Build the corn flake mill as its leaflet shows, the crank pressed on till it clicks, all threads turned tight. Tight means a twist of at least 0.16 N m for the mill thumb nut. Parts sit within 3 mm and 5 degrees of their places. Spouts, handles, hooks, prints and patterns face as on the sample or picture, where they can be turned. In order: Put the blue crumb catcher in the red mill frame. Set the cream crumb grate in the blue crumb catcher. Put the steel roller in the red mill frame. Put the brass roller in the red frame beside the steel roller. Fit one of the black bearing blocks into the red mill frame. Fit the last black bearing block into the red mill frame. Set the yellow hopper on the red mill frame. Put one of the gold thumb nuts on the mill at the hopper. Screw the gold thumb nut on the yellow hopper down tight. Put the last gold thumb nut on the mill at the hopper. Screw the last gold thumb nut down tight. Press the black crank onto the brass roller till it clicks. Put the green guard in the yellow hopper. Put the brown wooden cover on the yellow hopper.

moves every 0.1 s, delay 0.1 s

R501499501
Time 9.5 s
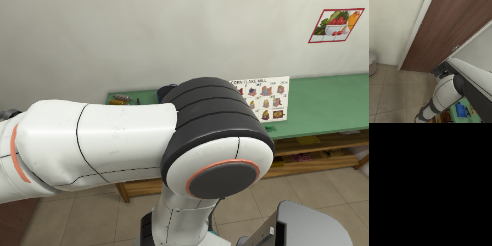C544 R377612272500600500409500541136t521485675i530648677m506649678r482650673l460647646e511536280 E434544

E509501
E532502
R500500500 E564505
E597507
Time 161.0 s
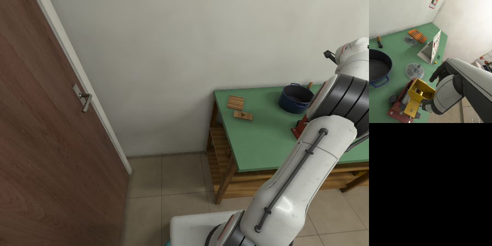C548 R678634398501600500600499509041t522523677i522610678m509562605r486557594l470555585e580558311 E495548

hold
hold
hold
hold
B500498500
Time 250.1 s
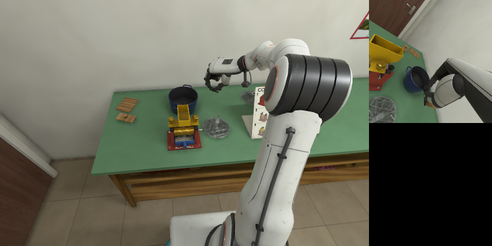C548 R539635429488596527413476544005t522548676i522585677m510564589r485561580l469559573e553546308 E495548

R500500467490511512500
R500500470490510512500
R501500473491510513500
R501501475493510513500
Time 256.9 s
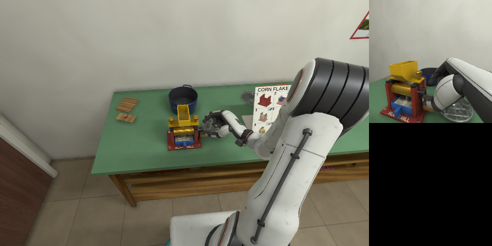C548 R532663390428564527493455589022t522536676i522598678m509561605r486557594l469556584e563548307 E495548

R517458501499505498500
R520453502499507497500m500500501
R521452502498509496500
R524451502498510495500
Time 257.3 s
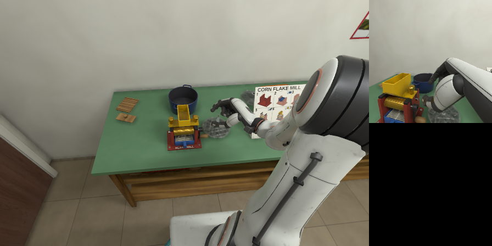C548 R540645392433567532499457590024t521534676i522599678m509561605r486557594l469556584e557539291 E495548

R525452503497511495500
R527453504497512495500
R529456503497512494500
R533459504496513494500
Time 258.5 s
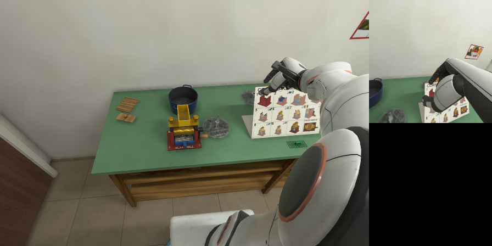C548 R590607396478588542551473582024t522534676i522599678m509561606r486557594l469556584e537533257 E495548

R533500499493514496500
R531501498493513497500
R531501498493513497500
R530502498493513497500
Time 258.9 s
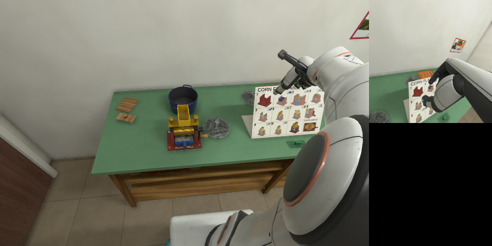C548 R605607396489592537566478572024t522534676i522599678m509561606r486557594l469556584e539533260 E495548

R531503496493514497500
R534505495492515498500
R536509494491516499500
R537516494490516499500
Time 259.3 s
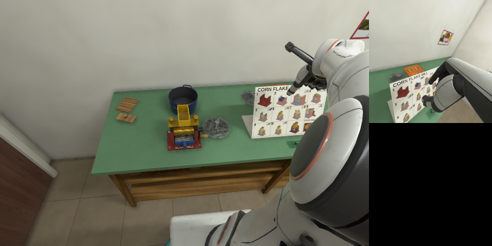C548 R617608394497595531578483560024t522534676i522599678m509561606r486557594l469556584e541533264 E495548

R536525493490516499500
R534534493491516499500
R530542493492514500500
R527547494492513500500
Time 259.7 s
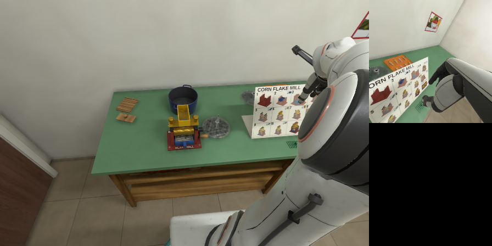C548 R634621391502598518591491540024t522534676i522599678m509561606r486557594l469556584e550535278 E495548

R524551493493512501500
R521552494494510501500
R518554494495509500500
R516555495495509500500
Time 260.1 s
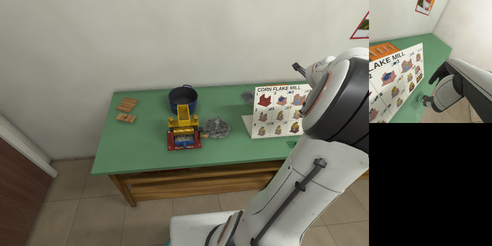C548 R643640388502599510596495527024t522534676i522599678m509561606r486557594l469556584e557538287 E495548

R515556495495508501500
R514556495496507501500
R513553495496507501500
R511548495496506501500
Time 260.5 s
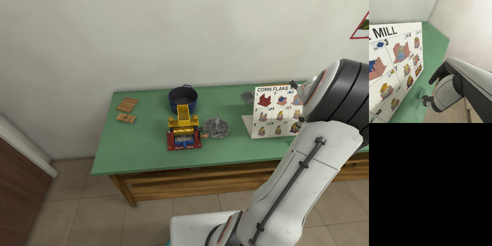C548 R650663387501600504599498516024t522534676i522599678m509561606r486557594l469556584e566545299 E495548

R508536496497505500500
R504524496
R501513497
R500506498500501500500
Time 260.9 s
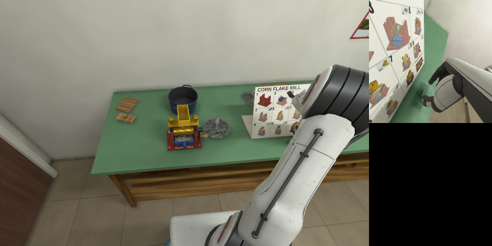C548 R654677385500600501600500510024t522534676i522599678m509561606r486557594l469556584e572552308 E495548

hold
hold
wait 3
R499499498
hold
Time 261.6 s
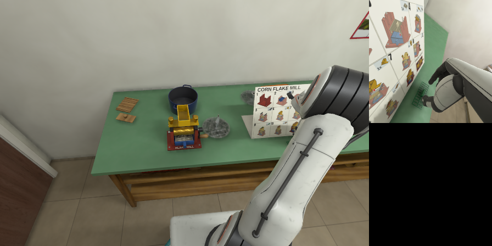C548 R654677385500600501600500509024t522534676i522599678m509561606r486557594l469556584e573552308 E495548

R499499499
hold
hold
R499501499
R499503499
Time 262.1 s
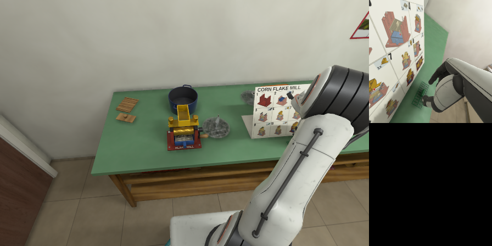C548 R653678385500600501600500509024t522534676i522599678m509561606r486557594l469556584e573552308 E495548

R499507499499501500500
R499509499
R499512499
R499513498
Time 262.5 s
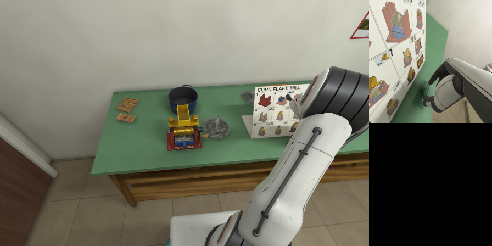C548 R653681385500600500600500508024t522534676i522599678m509561606r486557594l469556584e573554310 E495548

R500513499
R500510499t500502500i500498500
R499507499t500507500i500493500
R499503499t500511500i500489500
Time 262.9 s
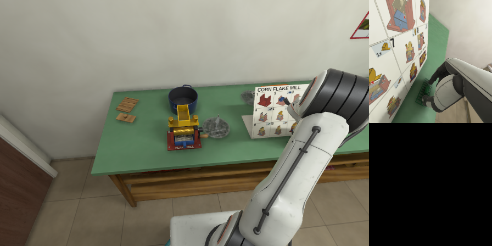C548 R653687385500600500600500508023t522535676i522598678m509561606r486557594l469556584e575556312 E495548

Rt500510500i500489500
Rt500509500
Rt500500499i500498499m500500499r500500499
Rt501505498i501493497m500500496r500500496l501501497
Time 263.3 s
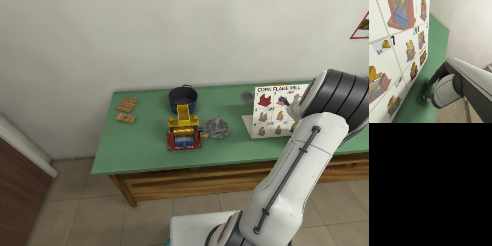C548 R653687385500600500600500508010t521544677i522590679m509561606r486557594l469556584e575556312 E495548

Rt501509497i502489496m500499495l501501496
Ri501491497m500500495r500500496
Rt501512497i501490498m500500495r500500496l501501497
Rm500500495r500500496l501501497
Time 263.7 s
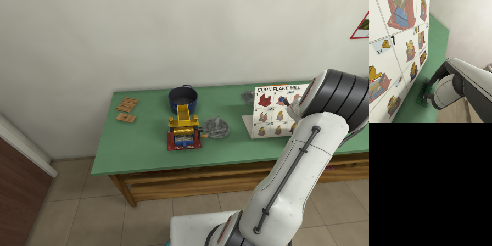C548 R653687385500600500600500508010t522543676i522588677m509562600r486557589l470557580e575556312 E495548

Rt501511497m500500496r500501496l501501497
Rm500500496r500501496l500501497
Rm500500496r500501496l500501497
Rm500500496r500501496l500501497
